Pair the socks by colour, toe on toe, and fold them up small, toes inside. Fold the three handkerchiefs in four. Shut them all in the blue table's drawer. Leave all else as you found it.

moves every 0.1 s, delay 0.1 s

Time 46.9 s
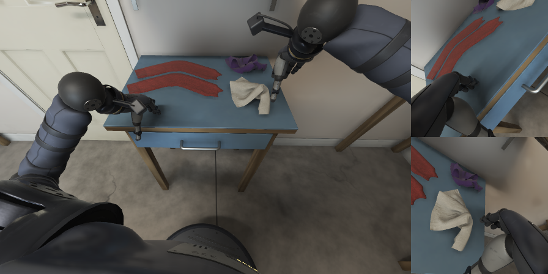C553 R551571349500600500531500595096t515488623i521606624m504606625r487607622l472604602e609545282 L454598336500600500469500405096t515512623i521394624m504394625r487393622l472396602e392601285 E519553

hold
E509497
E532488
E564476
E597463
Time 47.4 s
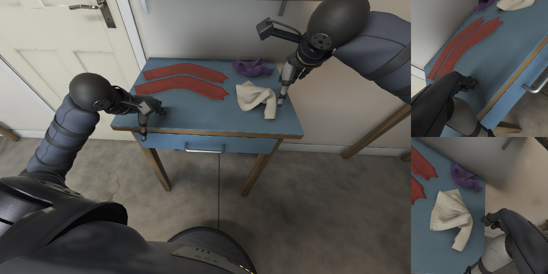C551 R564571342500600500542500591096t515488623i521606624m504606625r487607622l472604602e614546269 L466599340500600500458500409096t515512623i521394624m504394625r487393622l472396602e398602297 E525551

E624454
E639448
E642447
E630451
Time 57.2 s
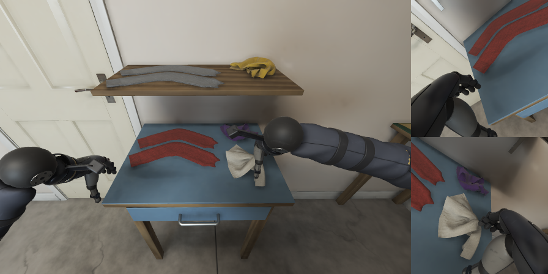C539 R541600343500600500526500597078t515500624i521592625m504594625r488594622l472596606e612563296 L424606328500600499507499400078t515500624i521408626m504406625r488405622l472404606e380602255 E500538

R477509519500498500500t500512500i500488500m500488500r500488500l500492503 L502505539501496500500t500488500i500511500m500512500r500512500l500508503
R477510520500498500500t500512500i500488500m500488500r500488500l500491502 L501506539501495500500t500488500i500510500m500512500r500512500l500509502
R476510520501498500500t500505500i500495500m500495500r500495500l500493501 L502506539501495500500t500495500i500501500m500501500r500506500l500508501
R476510519501498500500t500503500i500496500m500495500r500495500l500495500 L502506539501495500500t501482498i500508499m500504499r500505500l500508500
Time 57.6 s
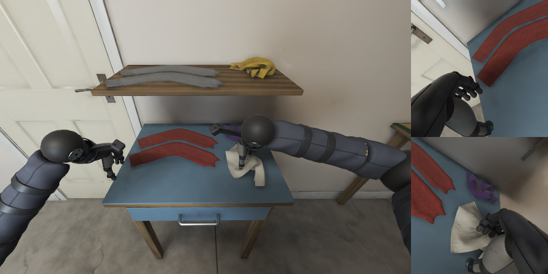C539 R531604352500600500523500597050t515514624i521578625m504581625r488581622l473585610e602565303 L424609346500600499514500401052t515486624i521419626m504419625r488419622l473415610e386604268 E500538

R477509520t500498500i500499500m500499500l500496500 L502506538501495500500t500498500i500504500m500504500r500503500l500504500
R478510523500498500500t500508499i500495499m500497499r500497500l500496500 L502507535501496500500t501487498i500510499m500507499l500503500
R479511526500498500500t500502500i500499500m500498500l500498500 L503508531500496500500t499506500i500500501m500503500
R480511528501498500500t500508499i500496500m500497500l500498500 L503508528500496500500i500498500
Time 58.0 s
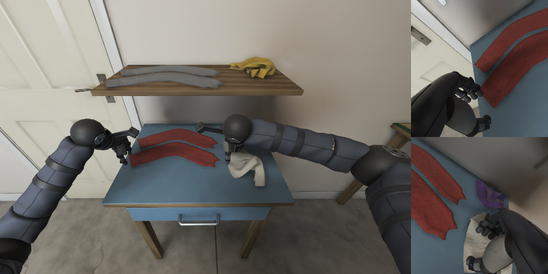C539 R520609363500600499520501598043t515518624i521576625m504578625r488578622l472580609e591567309 L425612363500600499521499402039t515478624i521425626m504423625r488422622l473420609e394604278 E500538

R480510529t500498500i500502500m500499500 L504508528501496500500t499507501
R480511528501498501500t500498500 L504508528501496500500t500503501i500499500
R480511528i500502500 L503508528501496500500
R481511528500498500500 L503508528501496500500
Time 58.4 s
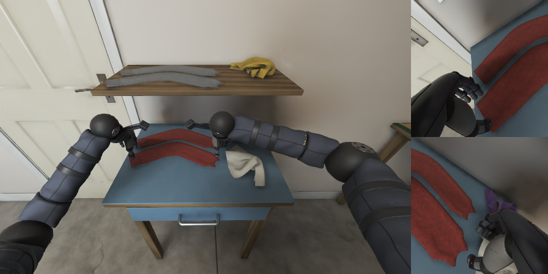C539 R512614374500600500518500598045t515517624i521577625m504577625r488578622l472580609e580568313 L426616373500600500526499404045t515483624i521423626m504423625r488422622l473420609e401603285 E500538

R481510528 L504508528501496500500e521499517
R486508525 L503506526500497500500e520498517
R491505522 L502503525500497500500
R494503521 L502501524501497501500
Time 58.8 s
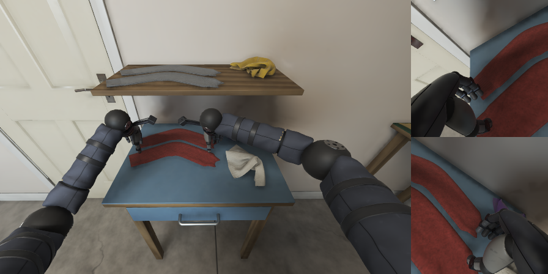C539 R505617386500600499517501599045t515517624i521577625m504577625r488578622l472580609e569569315 L428618387500600499532499405045t515483625i521423626m504423625r488422622l473420609e409601293 E500538

R494502521 L503501524501498501500
R494503521 L502501524501498500500
R494503520 L502502522500498500500
R496502512 L501501513
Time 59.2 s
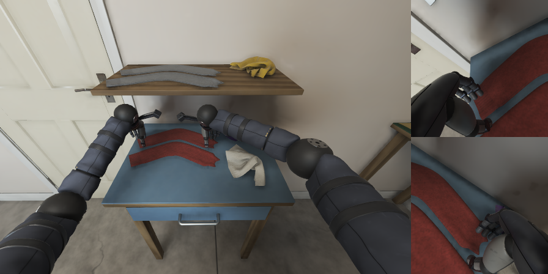C539 R503619394500600499517501599045t515517624i521577625m504577625r488578622l472580609e559569316 L428619396500600499534499406045t515483625i521423626m504423625r488422622l473420609e415596299 E500538

hold
hold
hold
R500504500502500500500 L500504500502499500500
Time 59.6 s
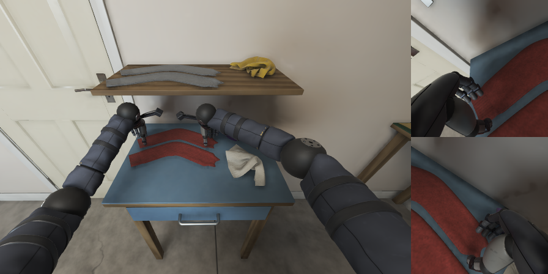C539 R502619395500600500517500599045t515517624i521577625m504577625r488578622l472580609e558569316 L428619397500600500535500406045t515483625i521423626m504423625r488422622l473420609e416596300 E500538

R500507500503500500500 L500507501503500501500
R500508500503500500500 L500508500503500501500
R500508500503500499500 L500508499503500501500
R500509499503500499500 L500508499503500501500
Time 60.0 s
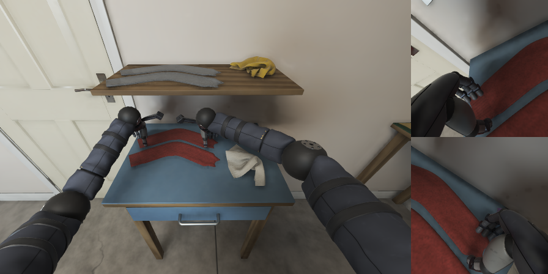C539 R502623396501600505517495598045t515517624i521577625m504577625r488578622l472580609e559570315 L428622397498600505535505406045t515483625i521423626m504423625r488422622l473420609e415599298 E500538

R500508499503500500500 L500508500502500501500
R500504500 L500505500
R500501500 L500501500501500500500
L500501500
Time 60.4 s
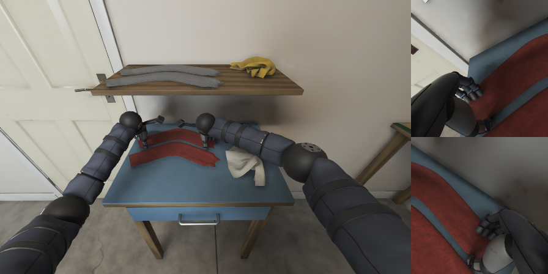C539 R502624396501600507517493598045t515517624i521577625m504577625r488578622l472580609e560572315 L428624397498600507535507407045t515483625i521423626m504423625r488422622l473420609e415600297 E500538

L500501500
Rt500504500i500496500m500496500r500496500l500497500 Lt500495500i500505500m500503501r500504500l500503500
Rt500505500r500495500l500496500 Li500506500m500504501r500505500l500504500
R500501501i500496500m500496500r500495500l500496500 L500502500t500494500i500506500m500505500r500505500l500504500
Rt500504500i500496500m500496500r500495500l500496500 Lt500495500i500506500m500506500r500505500l500504500
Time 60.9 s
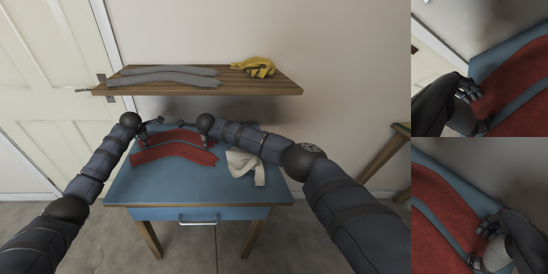C538 R502624396501600507517493598038t515520624i521573625m504573625r488574622l472576609e560572315 L428624397498600507535507407038t515480625i521428626m504426626r488426622l472424609e415601297 E500538

Rt500504500i500496500m500496500r500495500l500496500 Lt500495500i500506500m500506500r500505500l500504500
Ri500496500m500496500r500495500l500496500 Lt500494500i500506500m500505500r500505500l500504500
Rt500504500i500496500m500496500r500495500l500495500 Lt500494500i500506500m500506500r500505500l500505500
Rt500504500i500496500m500496500r500495500l500495500 Lt500494500i500506500m500506500r500505500l500505500
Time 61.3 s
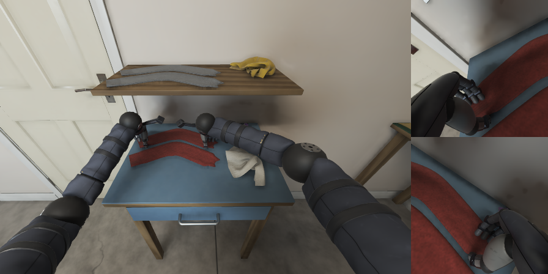C538 R502624396501600507517493598030t515523624i521568625m504569625r488567622l472571609e560572315 L429624397498600507535507407027t515476625i521435626m504433626r488432622l472428609e415601297 E500538

Rt500504500i500496500m500496500r500495500l500495500 Lt500493500i500507500m500506500r500505500l500505500
Rt500504500i500496500m500496500r500495500l500494500 Lt500493500i500507500m500506500r500505500l500506500
Rt500505500i500496500m500496500r500495500l500494500 Lt500493499i500507499m500506499r500505500l500506500
R500501500t500505500i500496500m500496500r500494500l500494500 Lt500493499i500507499m500506499r500505500l500506500
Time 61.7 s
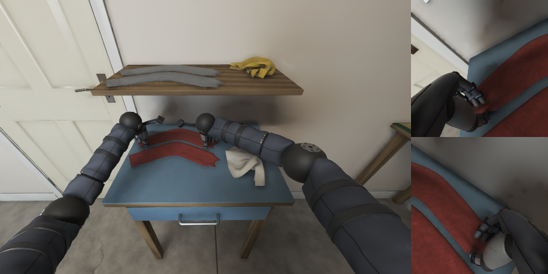C538 R502624396501600507517493598020t515527624i521563625m504563625r488560622l472563609e560572315 L429624397498600507535507407010t515469625i521444626m504442625r488439622l472437609e415601297 E500538

Rt500505500i500496500m500496500r500494500l501494500 Lt500493500i500506500m500505500r500505500l500506500
Rt500505500i500496500m500496500r500494500l501494500 Lt500495500i500505500m500504501r500505500l500506500
Rt500505500i500495500m500496500r500494500l500494500 Lt500494500i500505499m500505500r500505500l500506500
Rt500505500i500495500m500496500r500494500l500494500 Lt500492499m500506499r500506500l501506500
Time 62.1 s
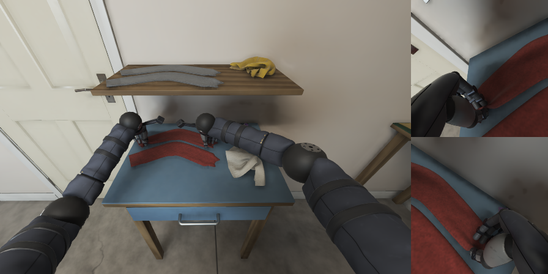C538 R502624396501600507517493598011t515532625i521559625m504559625r488554622l473557610e560572315 L428624397498600507535507407002t515464625i521449626m504446626r488445622l472443610e415601297 E500538

Rt500506500i500495500m500495500r500494500l500494500 Lt500491499m500506499r500506500l501506500
Rt500506500i500495500m500495500l500495500 Lt500491497i499505498m500502499r500506500l500505500
Rt500506500i500494500m500495500 Lt501482494i499510496m500504498
Rt500506500i500494499m500495500 Lt503475490i498514494m501506496
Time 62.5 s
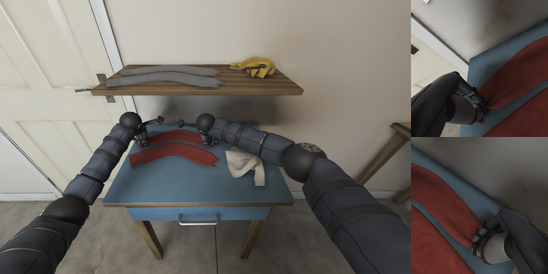C538 R502624396501600507517493598000t515538625i521553626m504553625r488547622l472550610e560572315 L428624397498600507535507407000t515463626i521449626m504449626r487452622l472450610e415601297 E500538

Rt500507500i500494499m500495500 Lt503473489i498515493
Rt500508499m500495500
Rt500507497m500498499 Lm500507497
Rt501518494i499491496m500494497 Lm500507497
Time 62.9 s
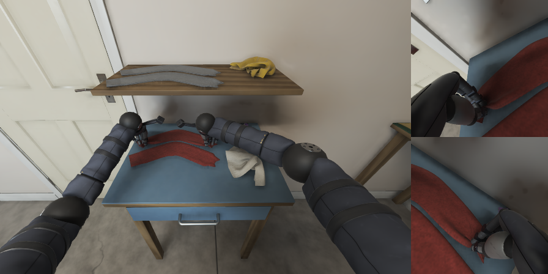C538 R502624396501600507517493598000t515540626i521549625m504549626r488547622l472549610e560572315 L428624397498600507535507407000t514462625i519448626m504449625r488453622l472451610e415601297 E500538

Rt503527490i498487494m501492496
Rt503528489
Ri498488495
R500502500
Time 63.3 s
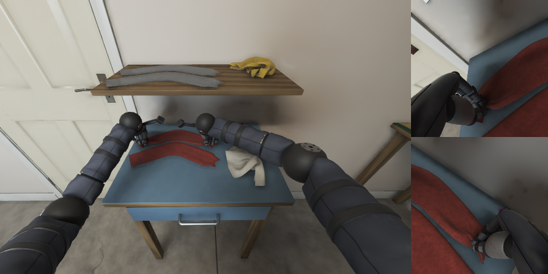C538 R502624396501600507517493598000t512542625i520547624m505547625r488547622l472549610e560572315 L428624397498600507535507407000t513462625i519448626m504450625r488453622l472451610e415601297 E500538

hold
R500502501t504524490i496492496 L500502501
R500503501 L500503501
hold
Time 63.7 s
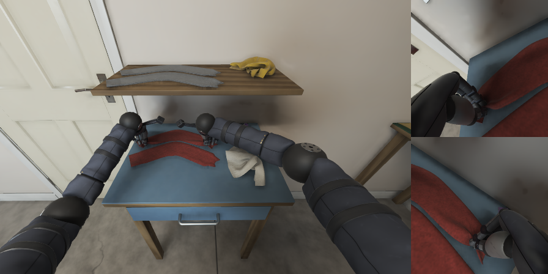C538 R502624396501600507517493598000t514546624i525545624m505548626r488547622l472549610e560572316 L428624397498600507535507407000t513462625i519448626m504450625r488453622l472451610e415601297 E500538

hold
Rm500492496
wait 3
Ri495490495
hold
hold
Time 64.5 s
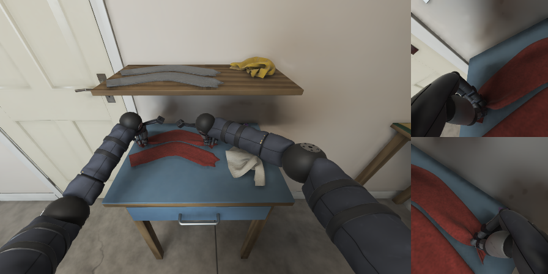C538 R502624396501600507517493598000t512548624i519548625m503549626r488547622l472549610e560572316 L429624397498600507535507407000t513462625i519448626m504450625r488453622l472451610e415601297 E500538

Ri500488494
Ri501488495
hold
hold
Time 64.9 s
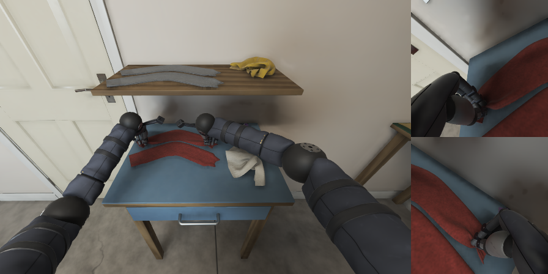C538 R502624396501600507517493598000t513549624i522547625m503549626r488547622l472549610e560572316 L429624397498600507535507407000t513462625i519448626m504450625r488453622l472451610e415601297 E500538

R501501500500500500500 L500500500
R501498500501500499500 L500498500501500501500
R500496500502500499500 L500496500
R500494499 L500495499502500500500
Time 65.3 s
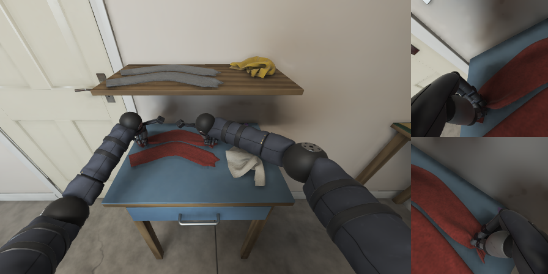C539 R502623395502600508517491598000t513549624i522547625m503549626r488547622l472549610e560571315 L428623397497600507535508407000t513462625i519448626m504450626r488453622l472451610e415601296 E500538

R500494499502500500500 L500493499502500500500
R500493499502500500500 L500493499502500501500
R500491498506500499500 L501490498506500502500
R500488496510500499500 L501488495510500503500
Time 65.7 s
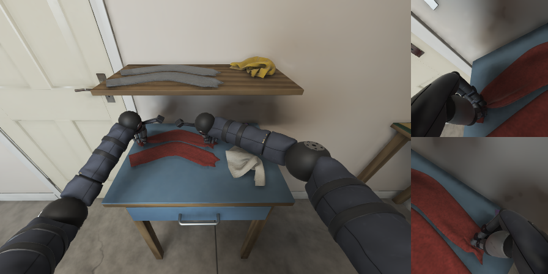C539 R502620395502599513517486598000t513549624i522547625m503549626r488547622l472549610e562570315 L429620396495599513535514407000t513462625i519448626m504450626r488453622l472451610e414602295 E500538

R499486494512500498500t502496501i499502500m501501499r500504500l500502500 L501486494511500504500
R500486494512500498500t502494501i499503501l500504500 L500486494511500505500
R500487495512500498500e509491500 L501487495512500504500
R500488495511500498500t503500499i499498499m500498498e505490501 L501488496511500504500
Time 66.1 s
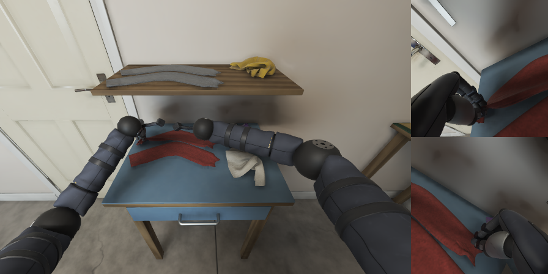C539 R502613393505594533516466593000t513547623i522550625m504551626r488551622l472553610e567568315 L429614395488594532533534412000t513461625i519448626m504450626r488453622l472451610e410606290 E500538

R500492497507500499500t502499499i500499499m500499499 L501492497506500503500
Rt501497500i500501500m499500500 L500497499502500501500
R500500500t501498500
Rt501499500i500501501
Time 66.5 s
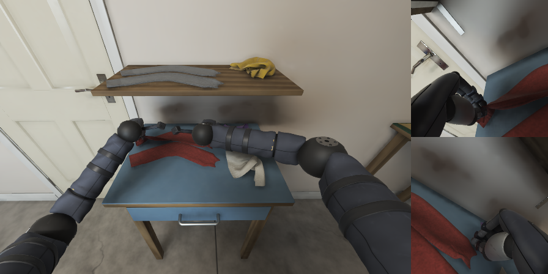C539 R502612393506593537516462591000t512547622i522549625m503551626r488551622l472553610e568567315 L429612394487593535532538413000t513461625i519448626m504450626r488453622l472451610e409607289 E500538

Rt501499500i501501501
hold
Rt501498500
Rt500497500i501502500m500501500
hold
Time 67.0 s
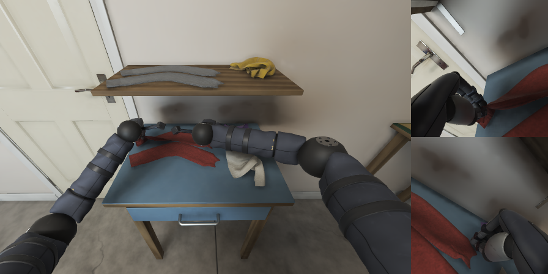C539 R502612393506593537516463591000t513547622i523549625m503551625r488551622l472553610e568567315 L429612394487593535532537413000t513461625i519448626m504450626r488453622l472451610e409607289 E500538

Rt500498500
R500501500499500500500t500496500i501507502m499504501r500503500l500503500
R500502502497500500500t500482503i503520505m499515503r500509500l498512502
R499503503495500500500t500468502i503534504m499525503r499528501l499526501
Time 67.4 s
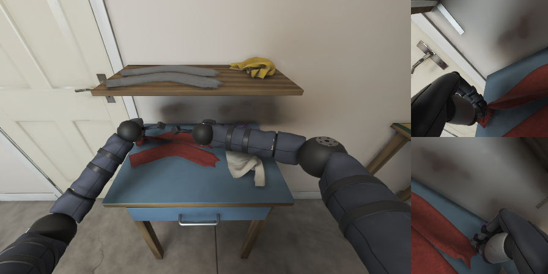C539 R502613393506593536516464592000t511543621i523549625m502554626r488553622l472555610e567567315 L429612394487593535532537413000t513461625i519448626m504450626r488453622l472451610e409607289 E500538

R499503503495500501500t501468501i501530501m500526500r500529500l501528499
R500503503495500501500i500521498m501515498l502520498
R501504503495500501500t501491500i498510497m502510498
R500504503495500501500t501498500i498505498r500503499
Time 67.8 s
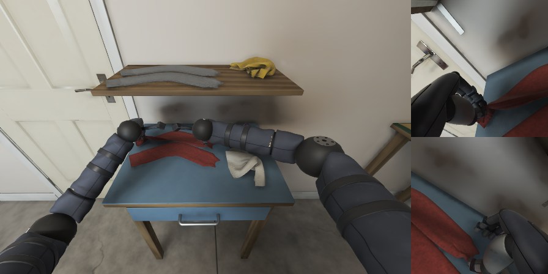C539 R502614394505596528516471594056t513510623i525582628m502581627r487582622l472585610e566567316 L429612394487593535532537413000t513461625i519448626m504450626r488453622l472451610e409607289 E500538

R500504503495500501500t501500500i498501499m501503499
R499503502495500501500m500500499
R500503502495500501500t501500500i499500499
R500503503495500501500t501500501
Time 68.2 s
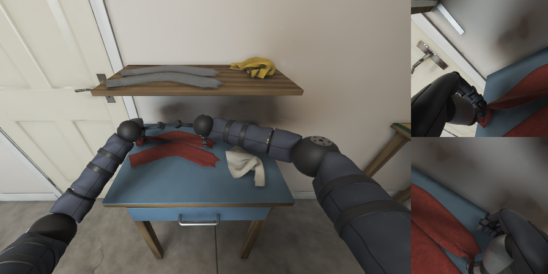C539 R502616395503598521516479596060t514509624i522584626m503584626r487584621l472586610e564567316 L429612394487593535532537413000t513461625i519448626m504450626r488453622l472451610e409607289 E500538

R500504503495500501500t501501501i499499500m501499500
R500504503495500501500i499499500
R500504503495500501500
R500503503495500501500
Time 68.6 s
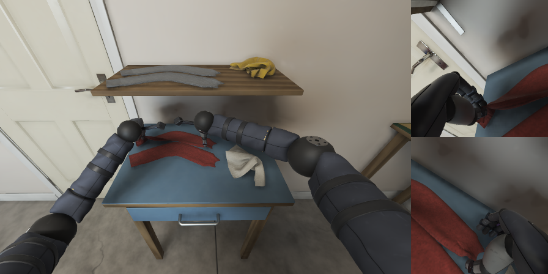C539 R502618396502599513516487598058t514510624i521583626m504583626r487584621l472586610e561567316 L429612394487593535532537413000t513461625i519448626m504450626r488453622l472451610e409607289 E500538

R500503503495500500500
R499503502496500500500
hold
hold
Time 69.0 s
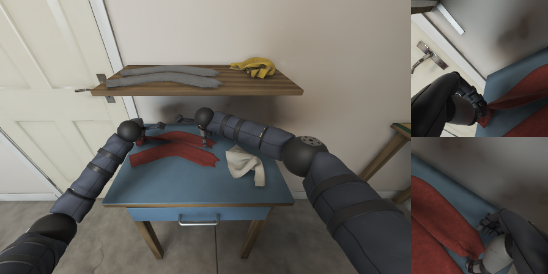C539 R501619397501600507517493598058t515510624i521583626m504583626r487584621l472586610e558567316 L429612394487593535532537413000t513461625i519448626m504450626r488453622l472451610e409607289 E500538

hold
R501502500
R501505500
R500507500
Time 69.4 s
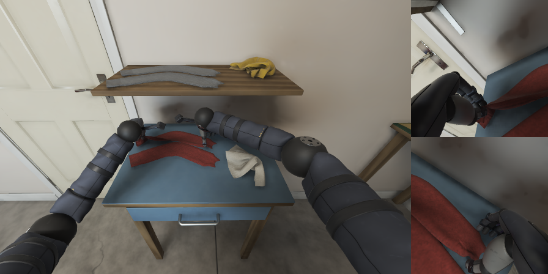C539 R502621397501600507517493598058t515510624i521583626m504583626r487584621l472586610e558568316 L429612394487593535532537413000t513461625i519448626m504450626r488453622l472451610e409607289 E500538

R500507500499500500500
R500507500
R500507500
R500507500
